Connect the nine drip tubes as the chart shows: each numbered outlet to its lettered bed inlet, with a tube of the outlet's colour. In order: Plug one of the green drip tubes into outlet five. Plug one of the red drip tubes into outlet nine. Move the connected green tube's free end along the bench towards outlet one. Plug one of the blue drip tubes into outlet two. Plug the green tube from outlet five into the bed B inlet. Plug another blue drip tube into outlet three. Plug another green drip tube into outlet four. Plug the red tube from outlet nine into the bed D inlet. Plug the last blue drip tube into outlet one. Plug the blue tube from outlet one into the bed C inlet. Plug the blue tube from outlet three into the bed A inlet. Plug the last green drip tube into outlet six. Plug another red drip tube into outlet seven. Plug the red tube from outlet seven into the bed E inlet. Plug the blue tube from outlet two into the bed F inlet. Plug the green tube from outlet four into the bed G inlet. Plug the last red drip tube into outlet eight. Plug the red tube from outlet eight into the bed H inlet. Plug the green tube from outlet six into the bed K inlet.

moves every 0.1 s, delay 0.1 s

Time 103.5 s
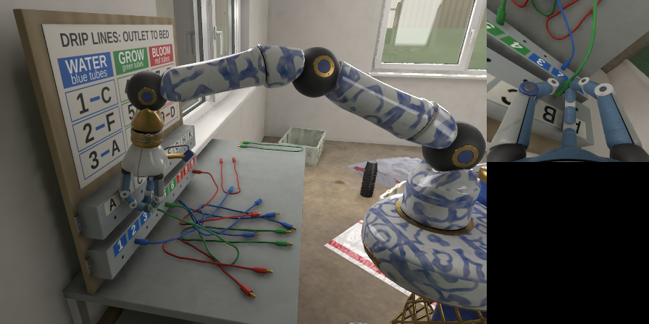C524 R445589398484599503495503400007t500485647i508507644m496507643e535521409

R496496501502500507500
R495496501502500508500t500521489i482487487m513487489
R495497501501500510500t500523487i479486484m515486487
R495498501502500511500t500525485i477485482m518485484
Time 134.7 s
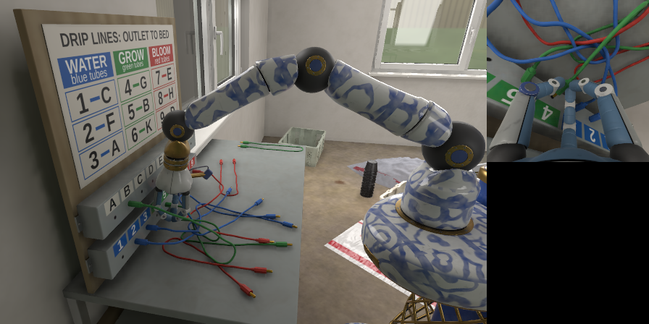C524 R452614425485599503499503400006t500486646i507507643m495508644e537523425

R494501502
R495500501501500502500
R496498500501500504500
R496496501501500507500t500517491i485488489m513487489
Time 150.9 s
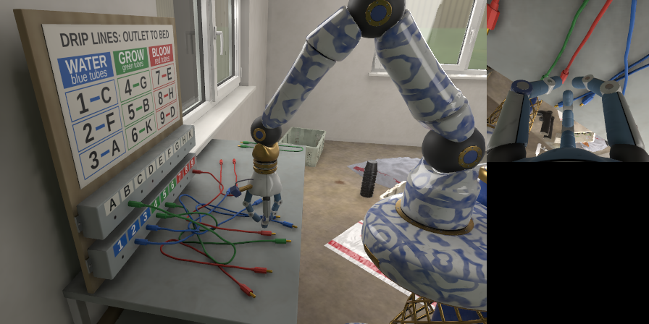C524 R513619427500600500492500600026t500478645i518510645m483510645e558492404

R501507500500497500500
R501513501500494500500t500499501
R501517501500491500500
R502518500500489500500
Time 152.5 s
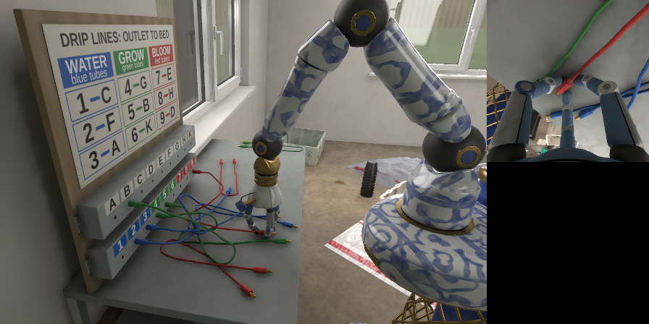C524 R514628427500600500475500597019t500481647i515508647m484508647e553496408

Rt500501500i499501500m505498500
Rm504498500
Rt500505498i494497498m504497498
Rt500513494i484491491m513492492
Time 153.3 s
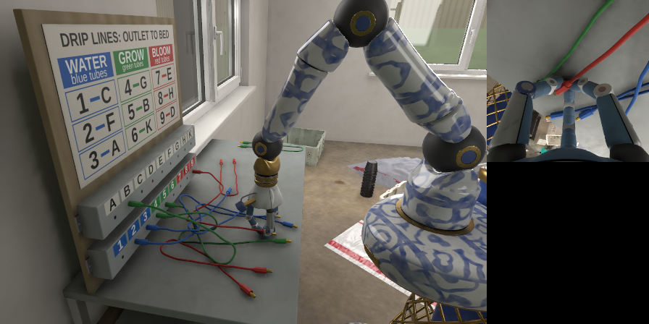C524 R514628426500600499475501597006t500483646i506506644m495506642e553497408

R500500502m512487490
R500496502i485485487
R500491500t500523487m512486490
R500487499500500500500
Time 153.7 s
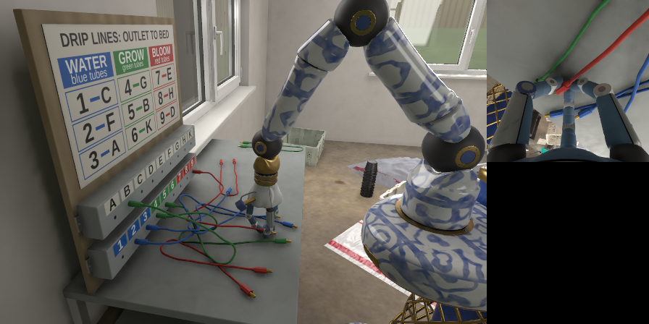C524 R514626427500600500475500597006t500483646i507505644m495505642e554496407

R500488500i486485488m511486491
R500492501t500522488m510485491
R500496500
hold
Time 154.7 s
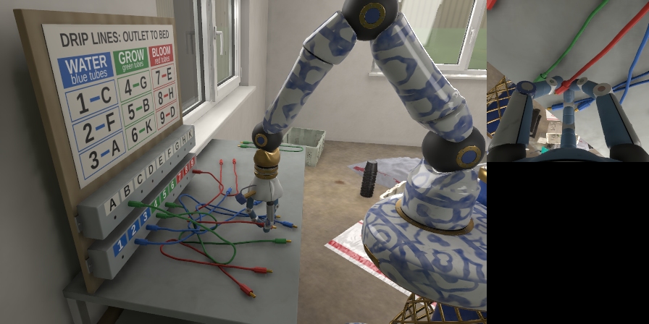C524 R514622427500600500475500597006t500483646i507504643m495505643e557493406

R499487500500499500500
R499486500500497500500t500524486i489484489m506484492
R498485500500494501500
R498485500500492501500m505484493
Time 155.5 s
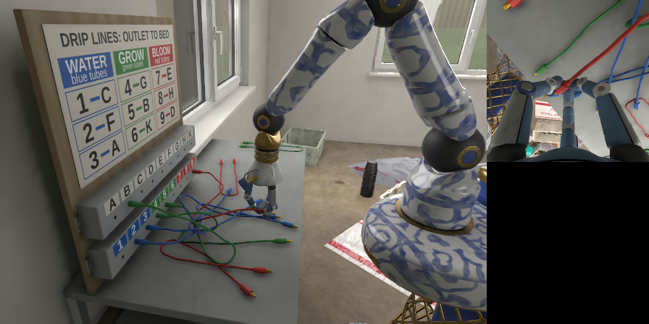C524 R512610427497600501457498590006t500483646i507504644m495504643e566486406

R497484500501485502500
R496483499501484503500
R495483499502483503500
R494484499502482503500t500525485i491483489m503484494
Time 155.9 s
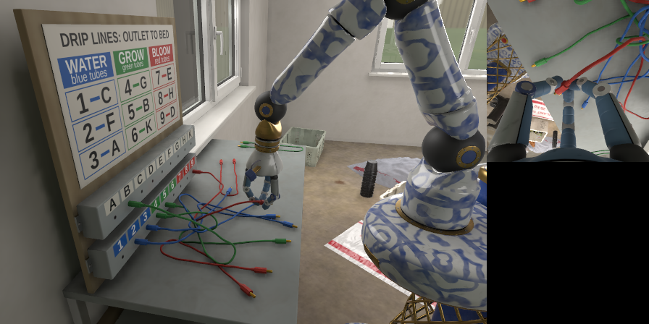C524 R511602426492600501438494578006t500483646i507504644m495504643e572483407

R492484499502481503500
R490485499503479503500
R488485498503478503500
R487486498504478503500
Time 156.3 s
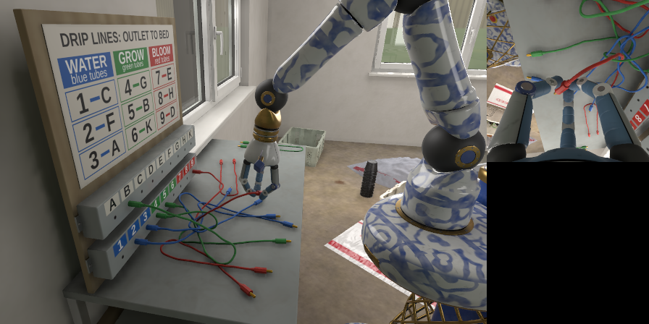C524 R507596426488599503418488556006t500482646i507504644m495504643e575482408

R487487499505477504500
R485487498505475504500
R484487498505474504500
R483488497506474504500
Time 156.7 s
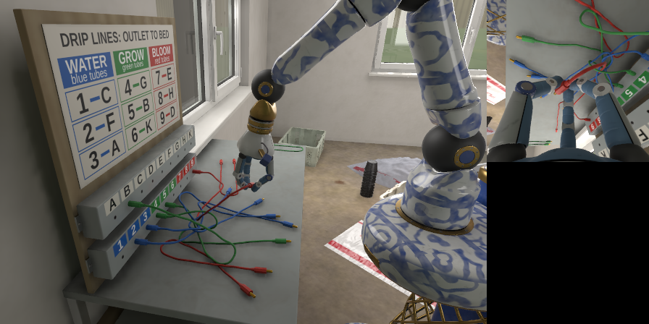C524 R501590425481598504404481522006t500482646i507504644m495504643e577481408

R482488497507472504500
R481489497508472504500
R479489498509471504500
R479490497509470504500
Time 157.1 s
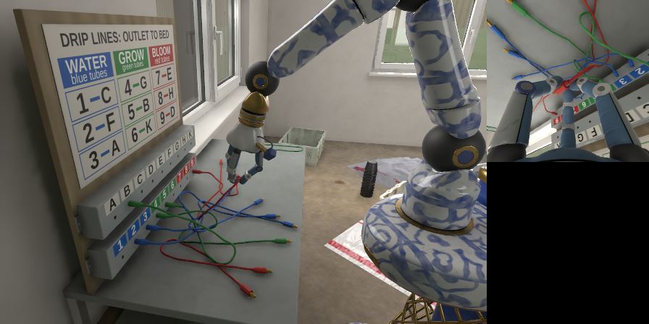C524 R492585424474596506405476479006t500482646i507504644m495504643e576481409

R478489497510470504500t501526484i492484490m502485495
R477489497511470504500
R476489496512469504500
R474488496513469504500
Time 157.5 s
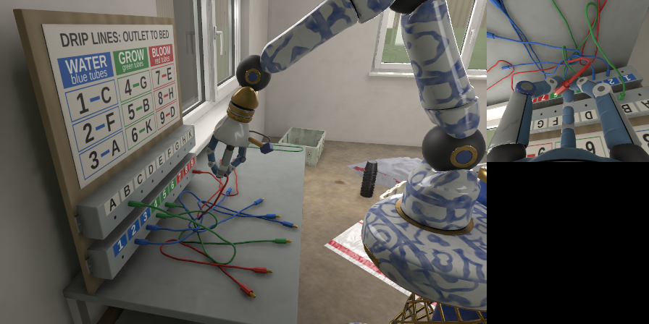C524 R482580423466594507426478436006t500482646i507504644m495504643e574482411

R473486496514469504500
R472488497514470504500
R472495498513473503500
R473505500512478503500
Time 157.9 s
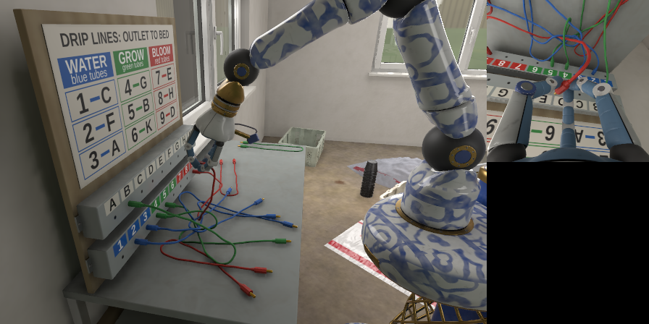C524 R470575422458590509463492407006t500483646i507504644m495504643e569485412

R476513502509483503500
R478517503506488502500
R478523505503494501500
R478527505
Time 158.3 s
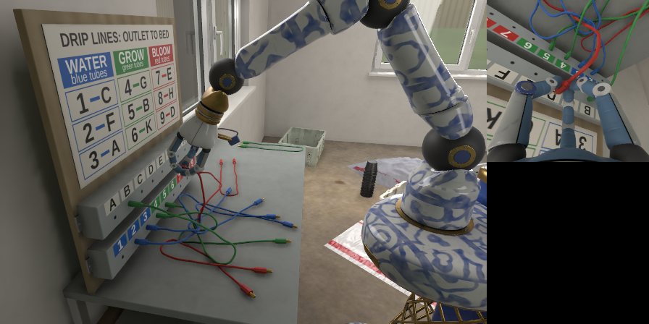C524 R460581423454588510485503401006t500483646i507504644m495504643e560491415

R483525504
R489519503
R495510501
hold
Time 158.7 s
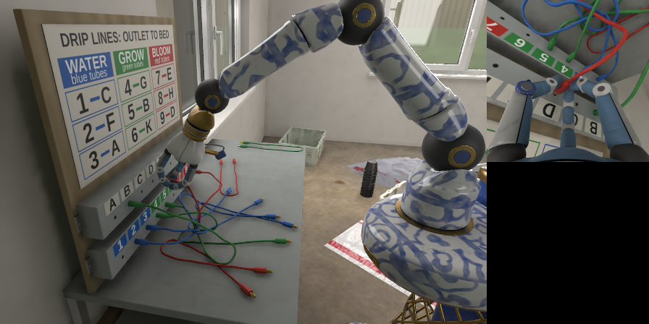C524 R453591424454588509486503401006t500483646i507504644m495504643e554497416

hold
R500499500
hold
R498498499501499500500
R497496499501499501500
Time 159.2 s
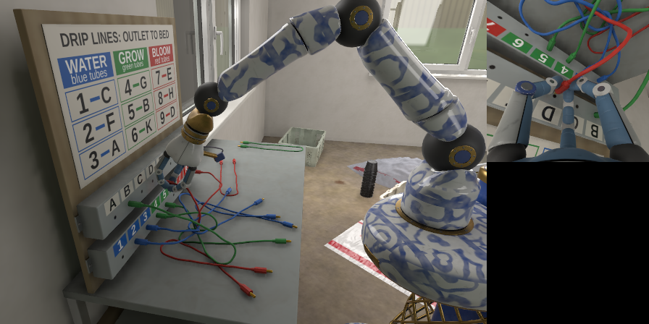C524 R453591424453588510486503401006t500483646i507504644m495504643e553497415

R496497500
R495499501
R494501501
R495502501
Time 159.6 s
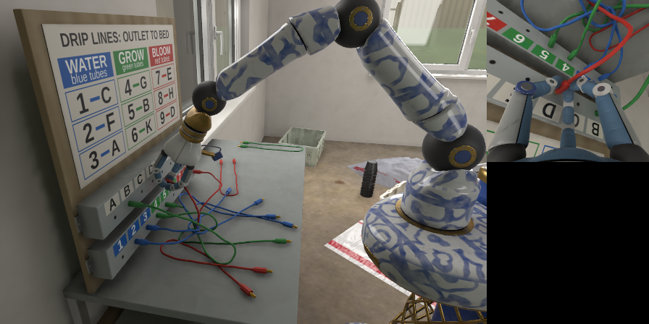C524 R451590424453587510486504401006t500483646i507504644m495504643e552498415

R496500501
R496498501
hold
hold
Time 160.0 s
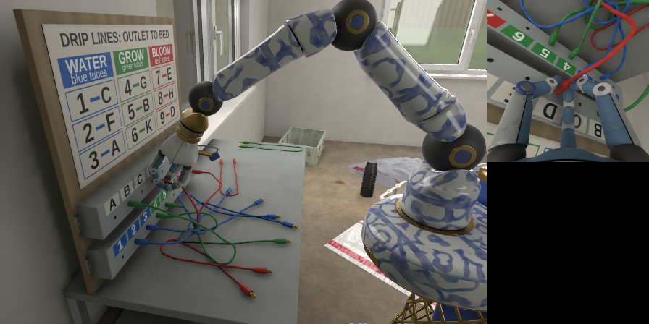C524 R450590424453588510486504401006t500483646i508504644m495504643e552499416

hold
R496498500t501528483i490483489m503484494
hold
R494498501
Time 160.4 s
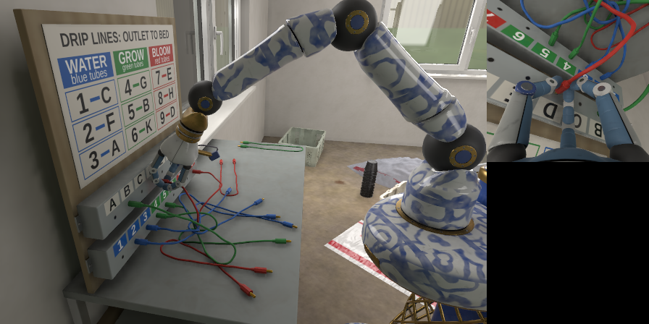C524 R450590424453588510486504401006t500483646i508504644m495504643e552499416

R492497501
R490497501
R489497501t500524487i478489483m518488485
R489498500
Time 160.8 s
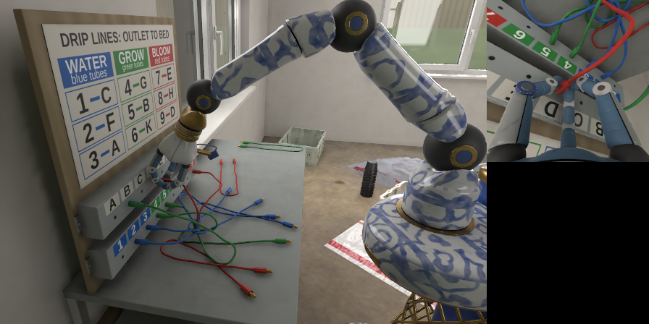C524 R447589425453587510486504401000t500491643i507498642m496501642e550500416

R495500500t500516491m518491486
hold
Ri478492485m517489486
hold
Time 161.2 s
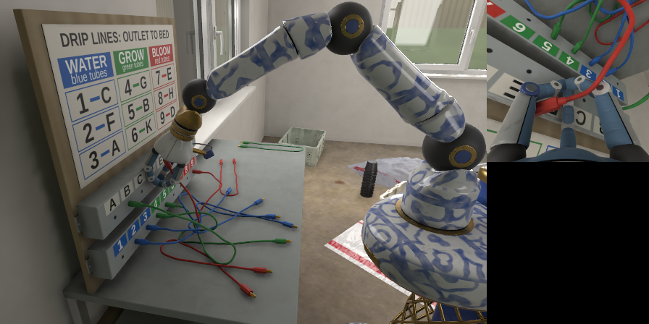C524 R446589425452587510486504401000t500491643i507499642m497502641e550501416

hold
R500500500
Rt500516490
hold
Rm518489485
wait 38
R505498500
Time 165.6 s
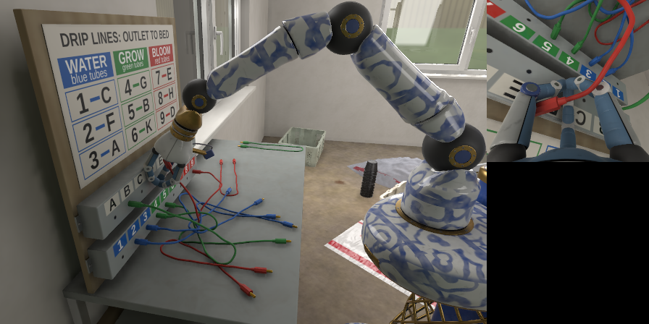C524 R446589425452587510486504401000t500492643i507499642m497502642e550501416

R511496499
R517495499
R519494499
R521495500499502500500t500498503i500505504m496501505
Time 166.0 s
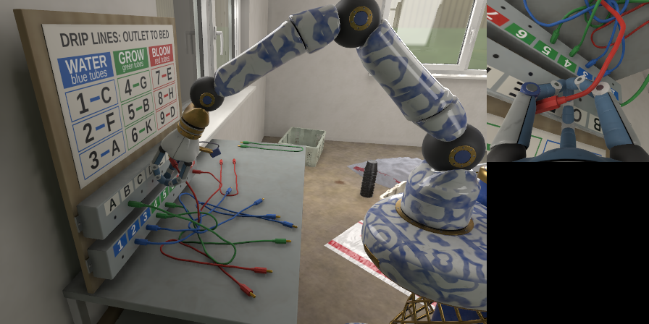C524 R452587424452587510486504401000t500492643i507499642m497503642e555496415

R522495500497505499500
R522496500494511498500t500499503i499504503m498500504
R521497500491516498500t500503501i496500501m502498501
R521498500489520498500t500504500i496498500m504498500
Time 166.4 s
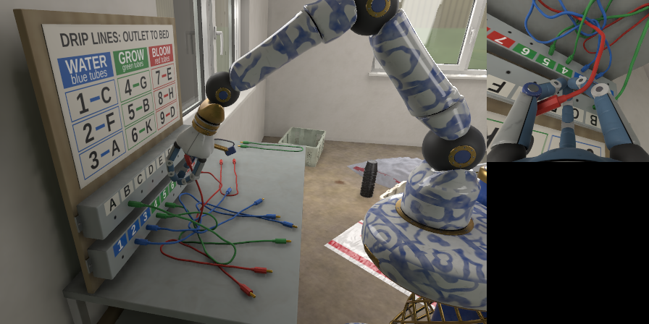C524 R462585424455589510472496404001t500490647i508504647m493504647e561490414

R522499500488523497500t500505500i495498500m505497500
R522500500487525497500t500506499i494497499m506497499
R521501501487526497500t500507499i493497498
R519502501488526496500t500508499i493496498
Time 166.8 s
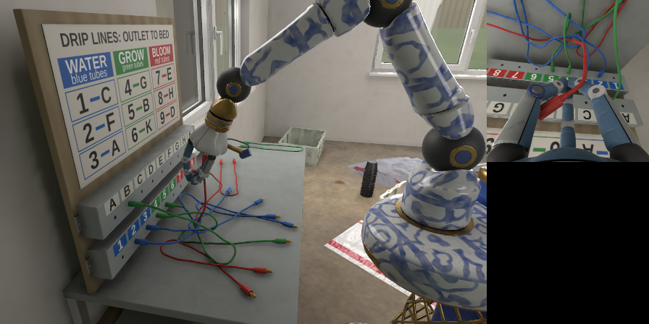C524 R471585424461592508439481423000t500492648i507504649m494504649e566487412

R518502501489527496500t500510495i487493492m514492492
R518504501489527496500t500519488i476486482m525485482
R517505501489527496500t500527482i466480471m534480471
R516506501490527496500t500527482i466480471m534480470
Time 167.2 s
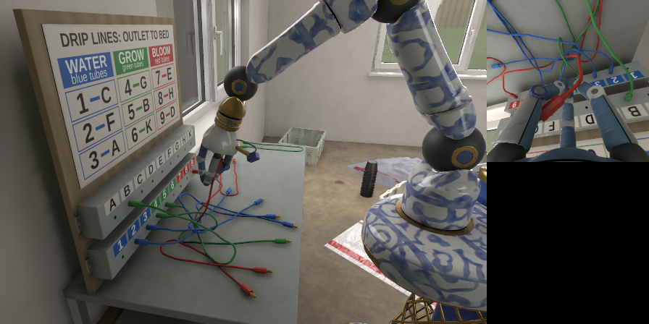C524 R479587424468595506414474457000t500494648i505503649m495503649e568486410

R516507501491528496500
R515508502491528496500i467481471
R514509502492528496500
R514510502492528496500
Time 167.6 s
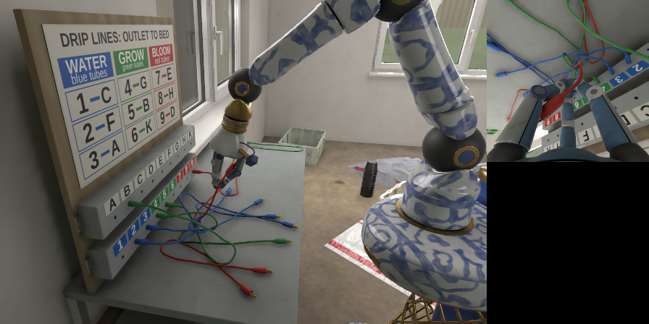C524 R486591425476597505403476500000t500495648i505503649m495503649e568486408

R513510501493529496500
R513511502494529496500
R513511502494528496500
R513512502494528495500
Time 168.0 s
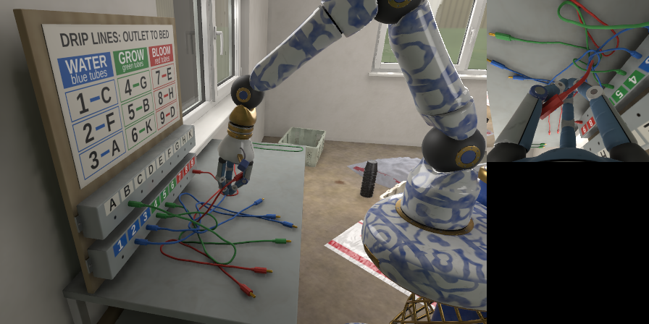C524 R492595426483599504411484543000t500495648i505503649m495503649e566487406

R513513502495529495500
R513514501496529495500t500501499i499499498m501499498
R514514502496529496500m500499498
R515516502497529495500t500501499i499499498
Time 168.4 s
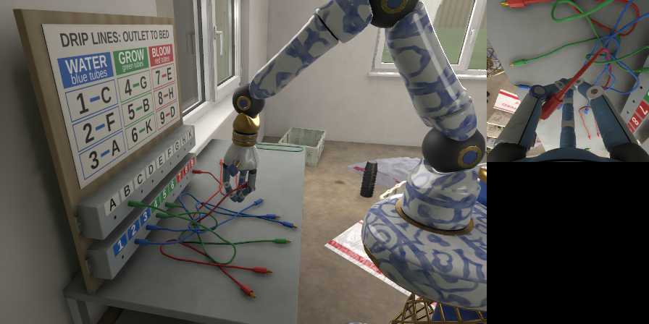C524 R498601426491600502437493577000t500493648i507504649m493504649e563488404

R515518502497528495500t500502498i497498497m502497497
R515519502498526496500t500504498i495497497m505496497
R515520502499523496500t500505497i494496496m506495496
R516523502499515497500t500511495i486491493m515491493
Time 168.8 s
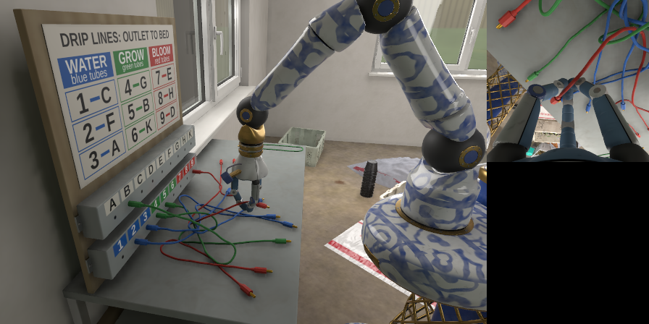C524 R505610427498600500471499596000t500493647i507504648m493504648e559491403

R516527502500507498500t500519489i475485483m525485483
R516530502t500526483i467480472m534480472
R515531501t500526483
R509525500t500527483i467481472
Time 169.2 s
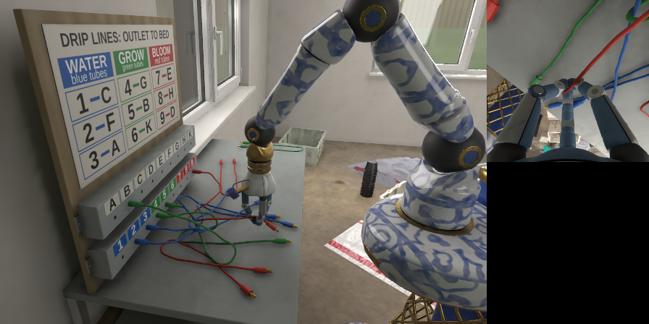C524 R511623428500600500477500597000t500494647i505503648m495503648e554495404

R504518500
R502509499
R501502500
hold
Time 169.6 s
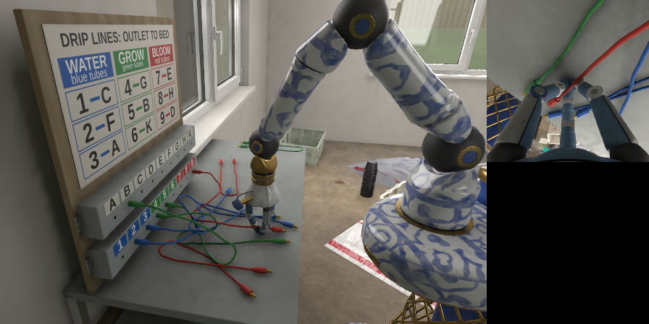C524 R512627428500600500477500597000t500495647i505503648m495503649e552497405

hold
R499500497t500522485i471483475m530483475
R499499494t500506493i488493488m512493488
R499495495t500487499i509505497m491505497
R500491498t500480499i517510498m483510498
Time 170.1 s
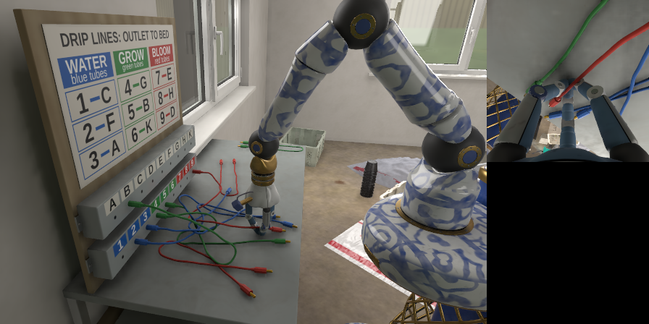C524 R512627426500600500476500597000t500493646i506503647m494503647e553497404

R500486500
R501483500t500490501
R507482500i505503501
R514484500t500501501i501500501m499500501
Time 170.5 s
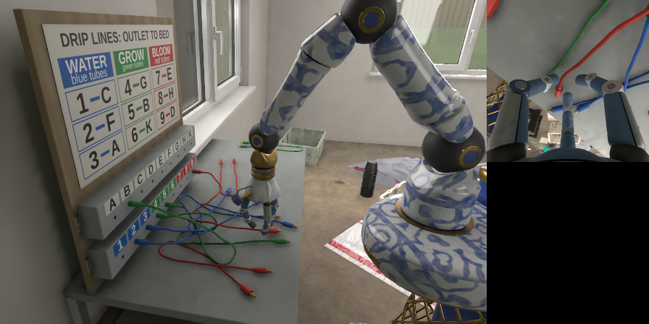C524 R513621426500600500476500597034t500475646i521512646m479512646e557493403

R517488500t500501500m501500500
R516493500
R510497500i499500500
hold
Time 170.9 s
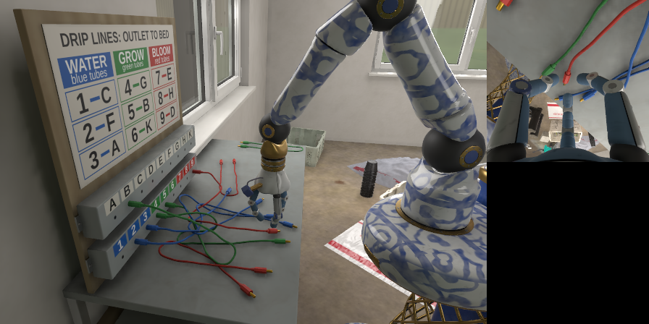C524 R519616426500600500477500597033t500476647i522512647m479512647e563489403

hold
hold
R502499501500497504500t500503499i497498499m502498499
R504499502500494508500t500511496i487492494m512492495
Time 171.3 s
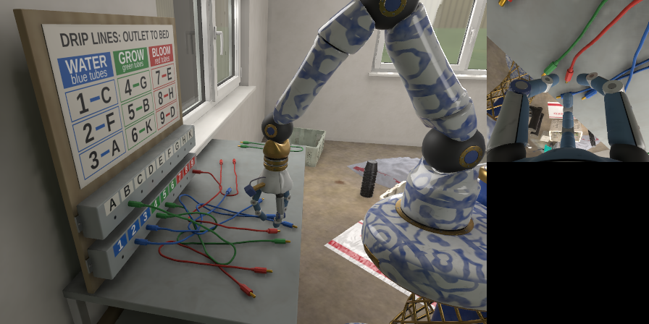C524 R520616426499600500476499597033t500476647i521512647m479512646e564488404

R505500502500491512500t500503499i496498498m503498499
R504502501500488515500t500510496i487492494m513493494
R503503501501488515500t500495502i506503503m495503503
R503503502502489514500
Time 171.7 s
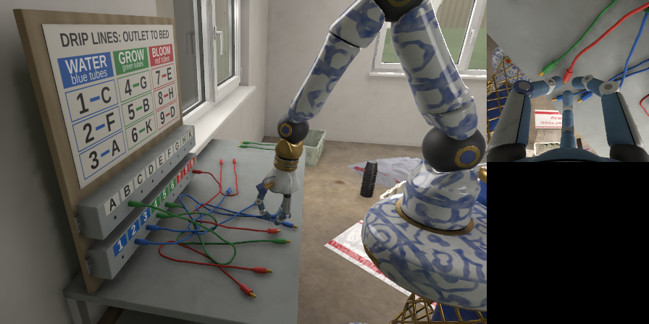C524 R521617426481598499463493592012t500484644i511506643m488507643e571484413

R503504501502490514500
R502503501503490513500t500498501
R500502501502491512500
R499503500501494508500
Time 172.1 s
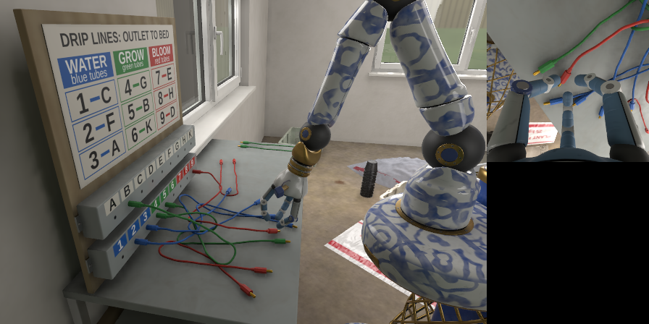C524 R521618427463593500452481585027t500478646i519511646m481511647e578486435

R499502501500497505500
hold
hold
hold
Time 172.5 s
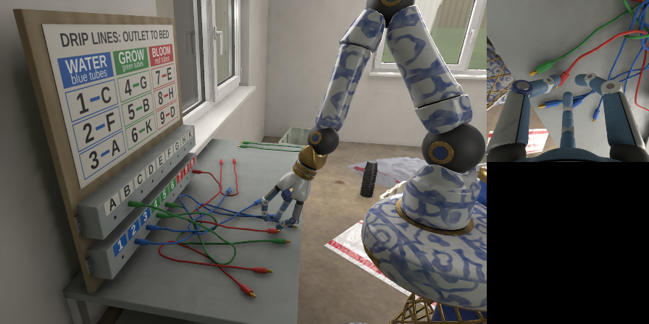C524 R521619427457590499449477583028t500478646i519511646m481511647e579488440

R499501500499500499500
R498503500498499498500
R497504500498499497500
R497505501498499496500
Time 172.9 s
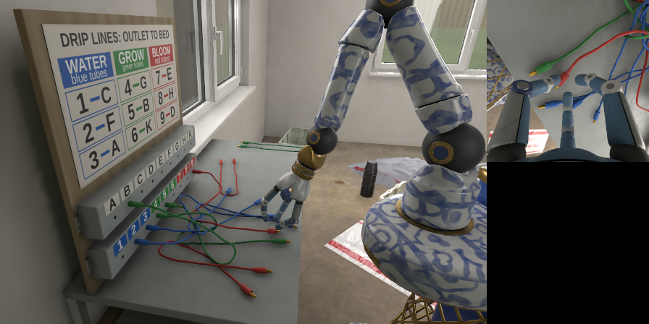C524 R520620427459591497448480583028t500478646i519511646m481511647e578489440

R496505501498498496500
R497505501497498496500
R497505500496498495500
R497505500496498495500
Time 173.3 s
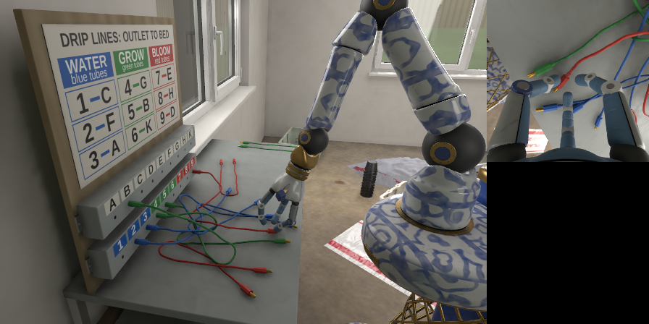C524 R519622427464593492445486583028t500478646i519511646m481511647e574490439

R497505500497498495500
R498505500497498496500
R498505499497498497500
R498505500498499497500
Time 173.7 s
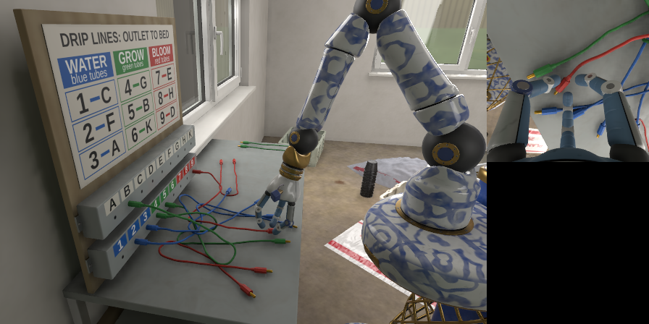C524 R518625427471595486442494581028t500478646i519511646m481511647e571492438

R498503500499499497500
hold
hold
R500500500
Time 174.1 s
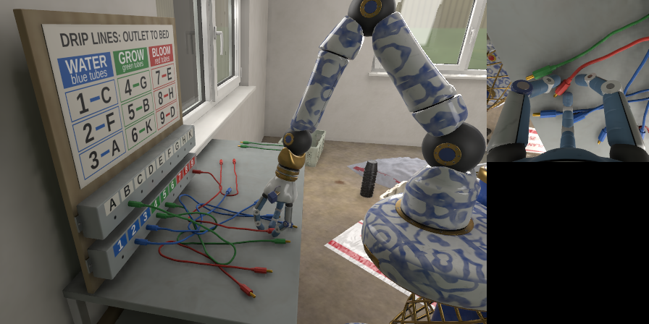C524 R518626427474595484441497581028t500478646i519511646m481511647e569493437

hold
Rt500504500i496498500m505498500
hold
Rt500504500i496498500m505497500
Rt500504500i496498500m505497500
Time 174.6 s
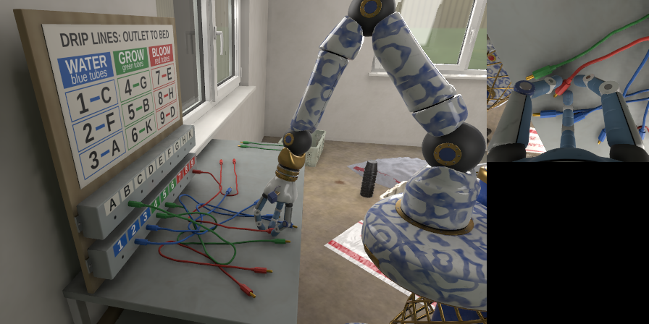C524 R518626427474595485441497581020t500482646i516509646m485509647e569493437

Rt500504500i496498500m505497500
Rt500499500i496498500m501499499
Rt500499500i495497500
hold
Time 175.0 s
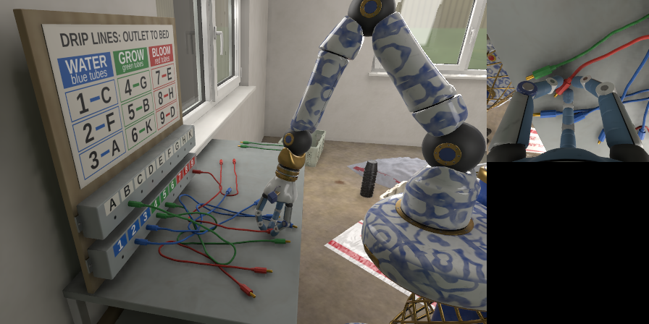C524 R518626427474595485441497581016t500482647i512507647m487508647e569493437

Ri495497500
Ri495497499
Ri494496499
Rt500505498i495496497m503498499
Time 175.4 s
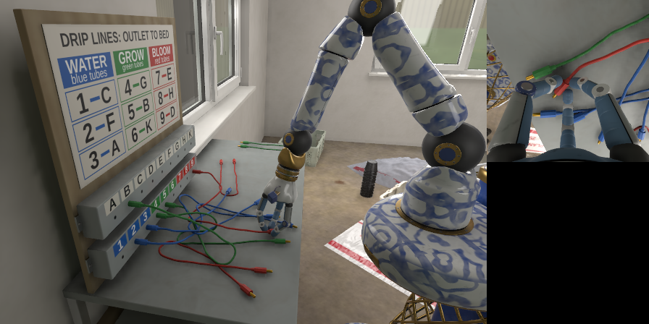C524 R518626427474595485441497581013t500481647i508506647m487508646e569493437

Rt500512495i488492492m512493494
Rt500519491i480487484m520488487
Rt500521489i478485482m521487485
hold
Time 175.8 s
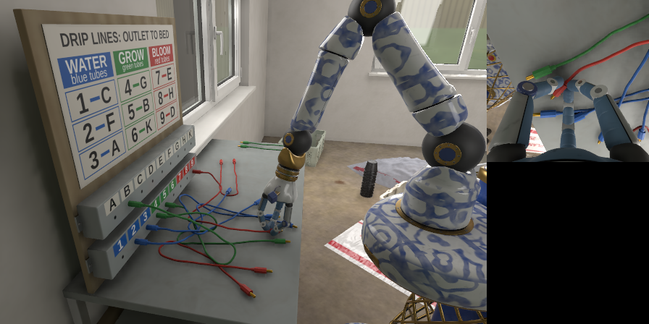C524 R518626427474595485441497581005t500484646i504505645m493506644e569493437

R500498500
R500495500
R500492500
R500489500
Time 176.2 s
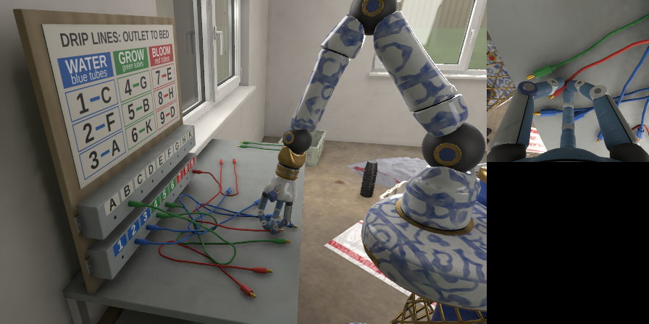C524 R518624427474595485441497581004t500485646i503504645m492505644e570491436

R500489500
R500491500
R500494500
hold
